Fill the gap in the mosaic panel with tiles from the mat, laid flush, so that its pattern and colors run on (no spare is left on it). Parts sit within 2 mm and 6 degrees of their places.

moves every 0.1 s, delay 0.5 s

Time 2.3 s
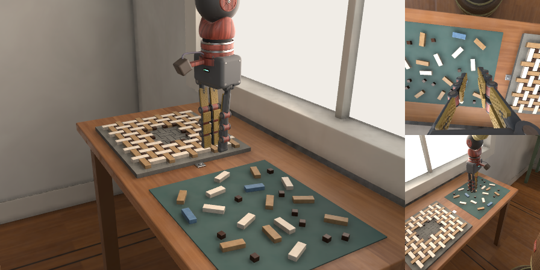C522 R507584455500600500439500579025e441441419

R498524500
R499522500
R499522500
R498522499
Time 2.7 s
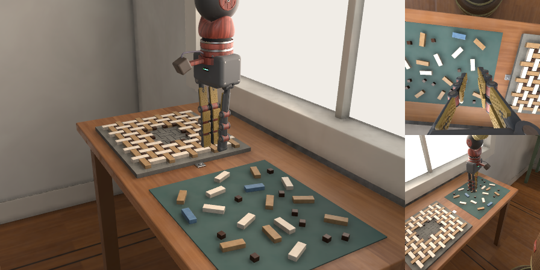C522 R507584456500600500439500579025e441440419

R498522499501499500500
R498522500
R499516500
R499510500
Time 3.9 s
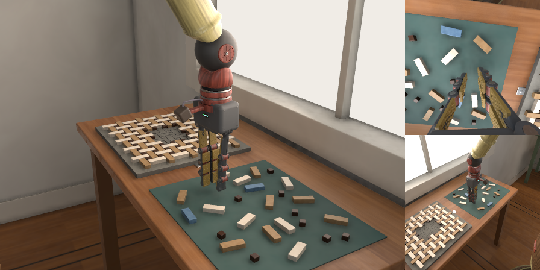C522 R507607456500600501438500579025e450454424

R511499510
R508501507
R504502505
R501501502
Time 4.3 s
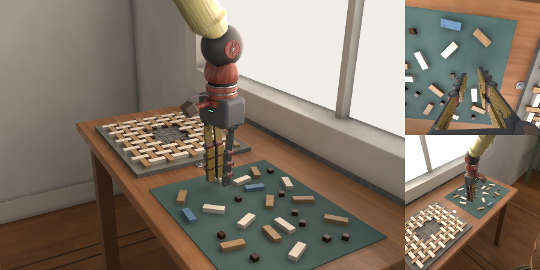C522 R510606458500600500438500579025e451455425

hold
R499498499
hold
R500498501
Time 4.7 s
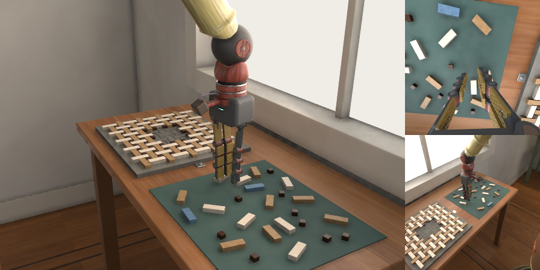C522 R515607462500600500438500579025e453459427

R504495505
R509493508
R512495511
R513499512
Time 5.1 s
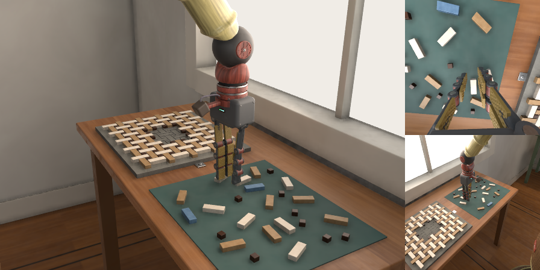C522 R515607463500600501438500579025e453459427

R510502509
R505503504
R501501502
R499499500
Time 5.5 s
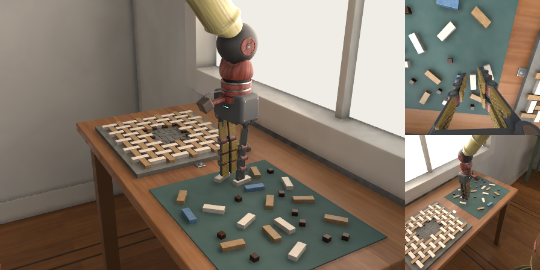C522 R518606465500600501438500579025e454460428

hold
hold
R499502500
R499506500
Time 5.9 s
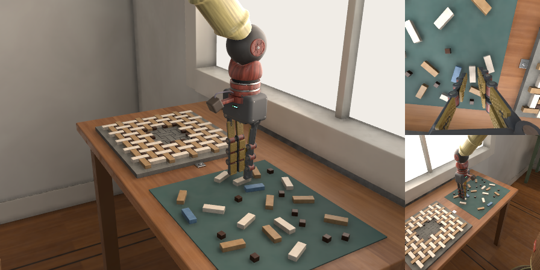C522 R522607469500600500438500579025e456464430

R498506500
R499503500
R499501500
hold
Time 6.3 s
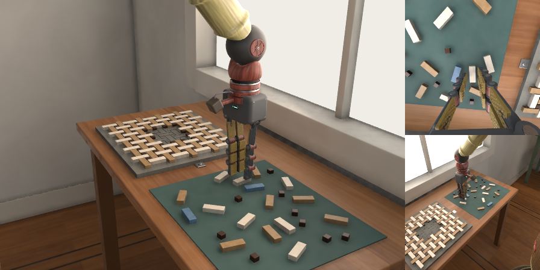C522 R522607469500600501438500579025e456464430

hold
R498498500500500500487
hold
hold
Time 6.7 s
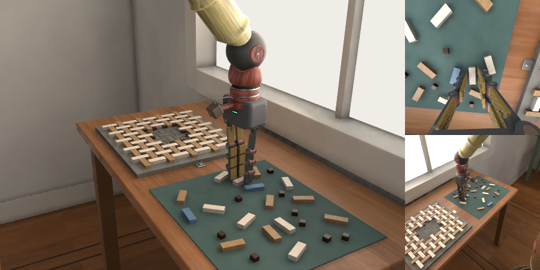C522 R522610469500600501438500579025e457466430

hold
hold
hold
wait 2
R499490500
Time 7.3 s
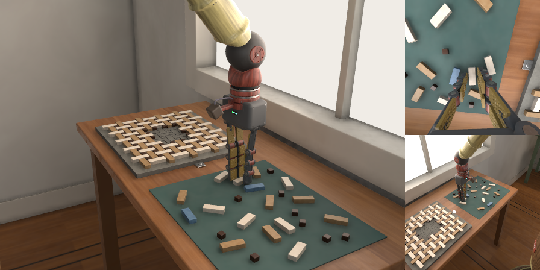C522 R522611469500600501438500579021e457467431

R497482502500501500500
R492475512
R484476524499502500500
R477482537499502500500
R473491545500502500500
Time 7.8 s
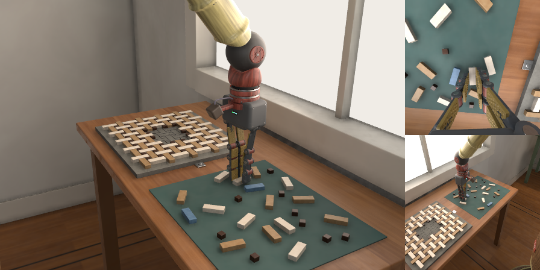C522 R522611469500600501438500579015e457467431

R471496547500502500500
R471498547500502500500
R471498546501502500500
R471498546501503501500
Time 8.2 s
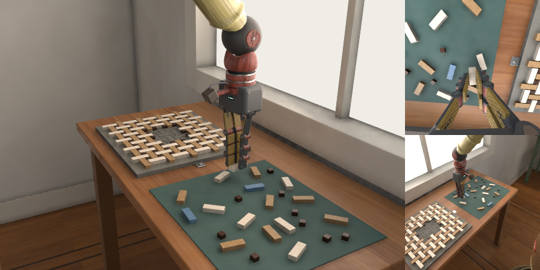C522 R519602474500600500440500580015e453461432

R472497547
R472498547501502500500
R472498547501502500500
R471499546501502500500
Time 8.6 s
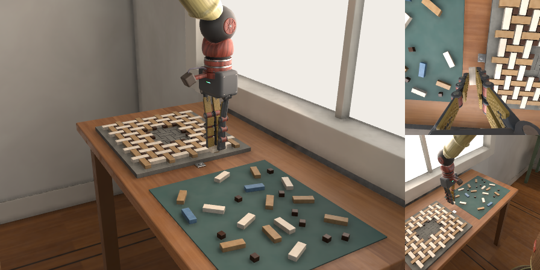C522 R509600491500600499442501581015e446461443

R472498545501502500500
R473499544501502500500
R476499539501502500500
R480501533501502500500
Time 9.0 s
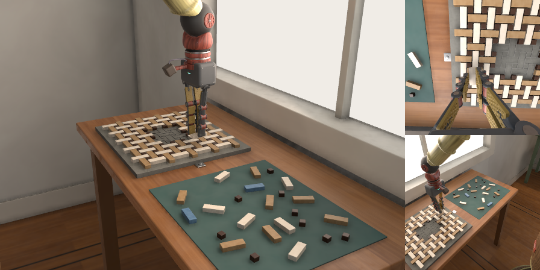C522 R495600515500600499445501584015e439465454

R485503524501502501500
R489504517501502501500
R494505509501502500500
R497504503
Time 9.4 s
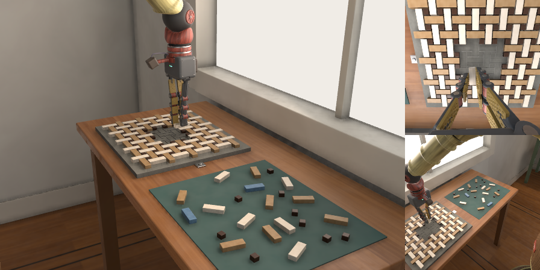C522 R484600532500600499447501585015e432471464

hold
R500499499
hold
hold
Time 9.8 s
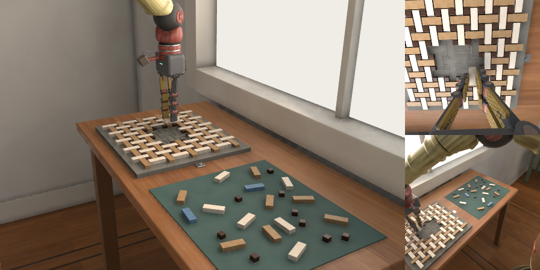C522 R476602547500600499450500587015e428477470

hold
hold
R501497497
hold
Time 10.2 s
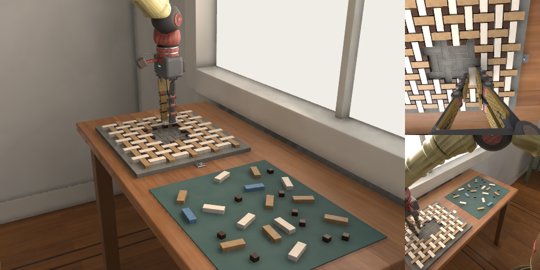C522 R475604548500600500451500587015e428478471

R501498497
hold
hold
hold
R499502499
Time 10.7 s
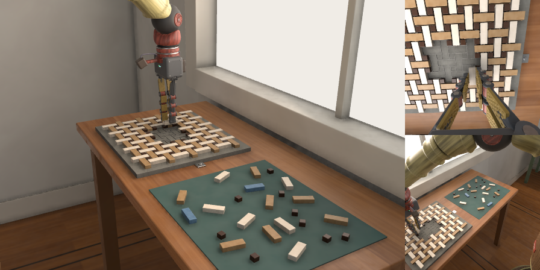C522 R475604548500600500451500587015e428478471

R499506499
R500507499
R500504499
R500501499
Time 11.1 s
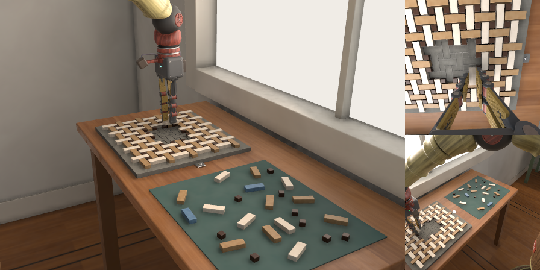C522 R475604548500600500451500587015e428478471

hold
hold
hold
R500498498500500500510
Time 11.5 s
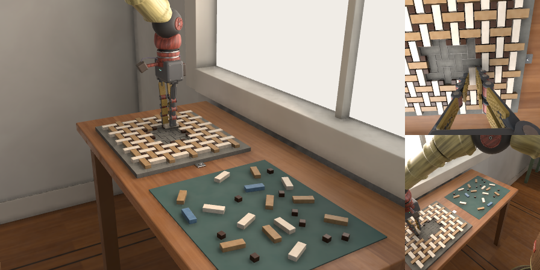C522 R475607548500600500451500587015e428480471

R500498498500500500505
hold
hold
hold
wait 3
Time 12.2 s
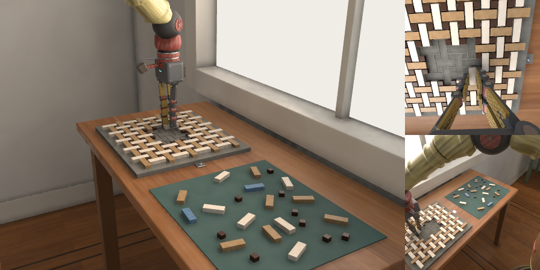C522 R475607548500600500451500587015e429481471

hold
hold
R497496504
R495494508
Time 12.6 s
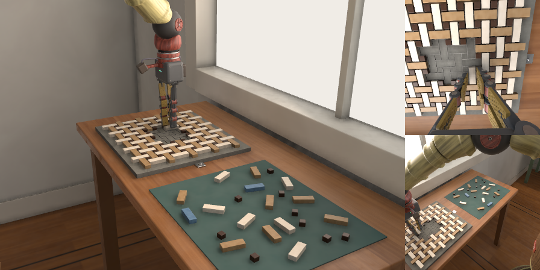C522 R475607548500600500451500587020e429481471

R495496507
R497499504
R499501501
R500501499
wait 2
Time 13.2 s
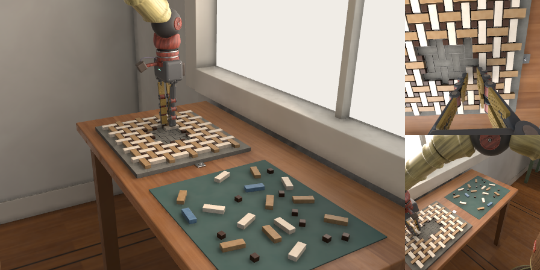C522 R474606550500600500451500587020e428481472

R501491497500498500504
R503484493500496500500
R512480484501492500500
R521483472500487500500
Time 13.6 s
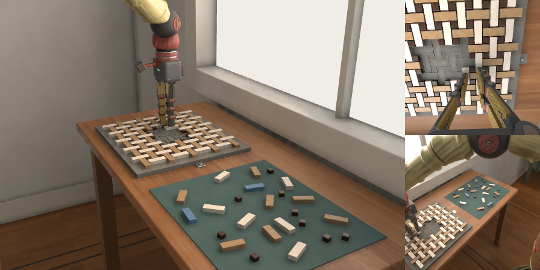C522 R474607551500600500451500587020e427483473

R529489462500484500500
R531495458500483501500
R533497456500483501500
R534497457499483500500
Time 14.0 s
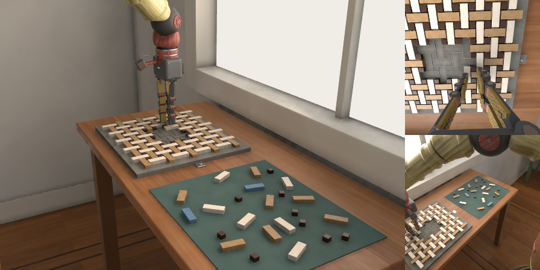C522 R474605550500600500449500586020e428480472

R533498456499482499500
R532499456500482499500
R533498456500483500500
R533498456499483500500
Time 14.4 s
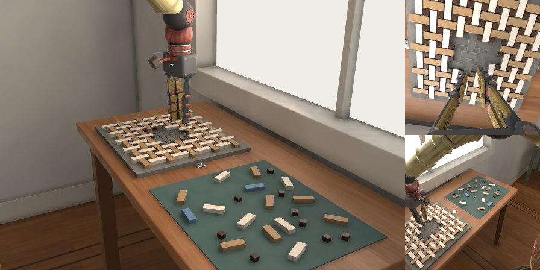C522 R485600536500600500431499572024e434473464

R533499456499483500500
R533498457499483499500
R533498457500483499500
R532499458500483500500
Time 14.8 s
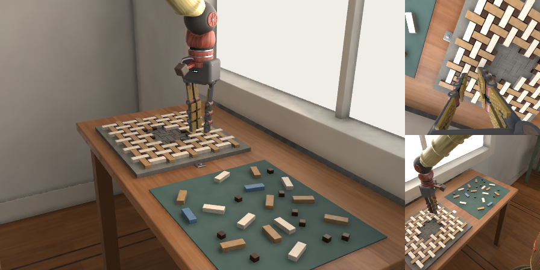C522 R500600518500600501414499552024e441469454

R529502462499483500500
R525504468499483499500
R517510476500483499500
R511512483500485499500
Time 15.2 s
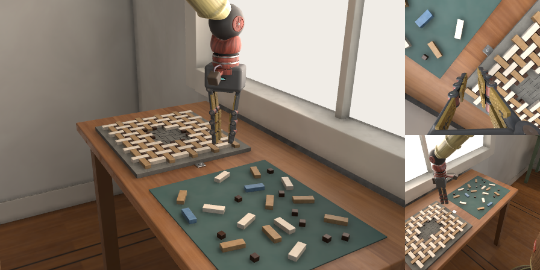C522 R515600499499600500404499528024e449468445

R505511491499490499500
R501508497499495499500
R498504500500498500500
hold
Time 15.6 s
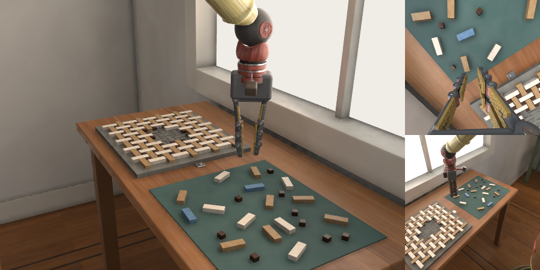C522 R528602483499600500400499503024e457470436

hold
R499498500500500499500
R499498500
hold
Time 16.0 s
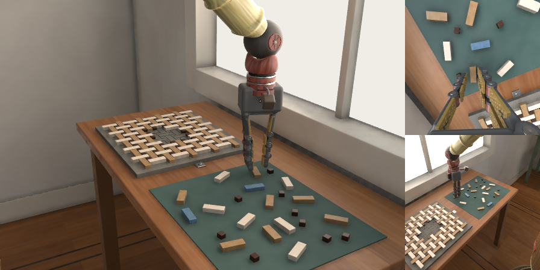C522 R532606479499600500401499487024e460473435

hold
hold
R498498500
R497498501
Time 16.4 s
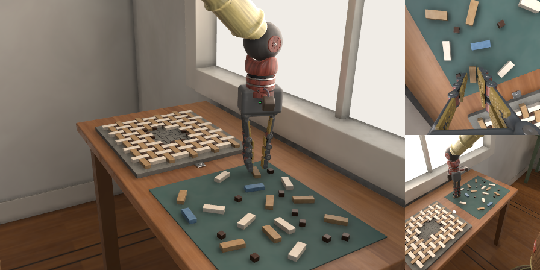C522 R532607479500600500401500486024e460474435

hold
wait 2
R499502499
R499506499500499500500
R498506499
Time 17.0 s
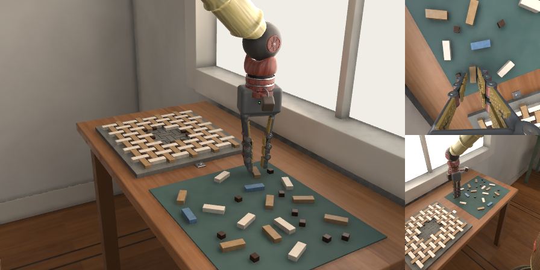C522 R531607479500600500401500486024e460473435

R499503500
R499501500
R498500500
hold
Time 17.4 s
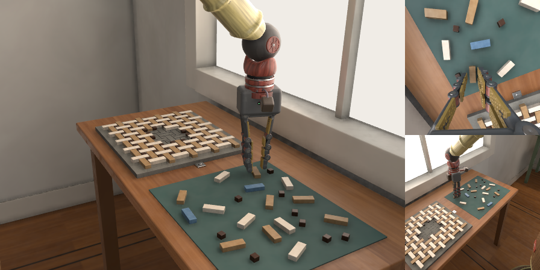C522 R531608479500600500401500486024e460474435

hold
R499498500500500500488
hold
hold
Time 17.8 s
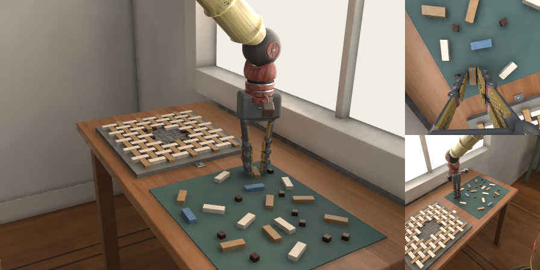C522 R531611479500600500401500485024e460476435

hold
hold
hold
hold
hold
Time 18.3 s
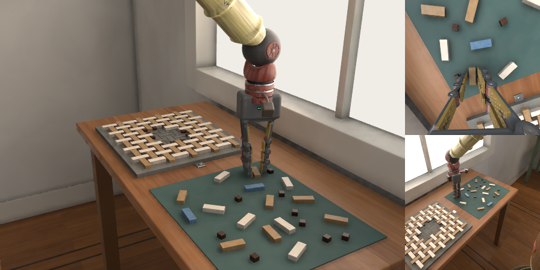C522 R531611479500600500401500485024e460476435

R498490500
R496481502500499500500
R489475510500497500500
R479475520500496500500
R470482531500495500500
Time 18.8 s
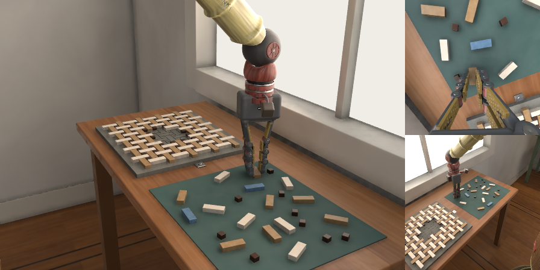C522 R531611479500600500401500485015e460476435

R464490537500495500500
R462496539500495500500
R461497539500494500500
R461498539500494500500
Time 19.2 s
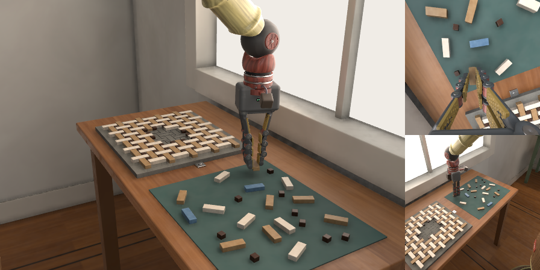C522 R529605481500600500401499483015e458471435

R462498539500495500500
R462498538500495501500
R462498538501495501500
R462498539501495500500
